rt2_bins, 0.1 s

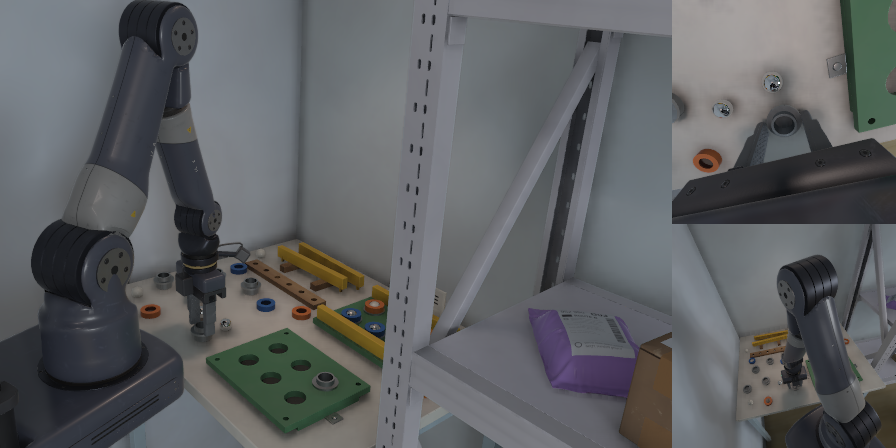R 328 22 833, 0 0 -100, -31 -95 0, 46. Base. Camera -501 -753 1481, 81 47 -36, 52 -85 5

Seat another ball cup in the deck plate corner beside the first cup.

0 128 128 128 128 128 128 241 128 128 128
